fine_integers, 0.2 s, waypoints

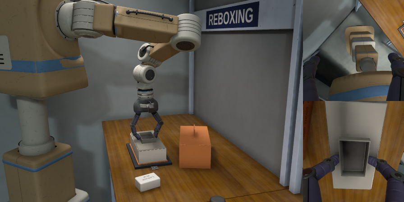R 226 -349 80, 0 0 -100, -67 75 0, 49, tips 0 -33 146, 0 33 146. L 266 100 424, 0 0 -100, 0 -100 0, 126, tips 0 75 146, 0 -74 147. Base. Camera -648 -860 459, 85 47 -24, 48 -88 -2
22567,-34901,7959,11174,-29344,57,4884,0,-3278,14573,0,3266,14611,26581,9983,42387,-31404,-9,30,12610,0,7457,14601,0,-7405,14655,0,0,0

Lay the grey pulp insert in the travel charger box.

22551,-34887,7924,11182,-29350,60,4672,0,-3380,14577,0,3369,14612,26579,9981,42385,-31418,-9,35,12610,0,7457,14601,0,-7405,14655,1,0,-1
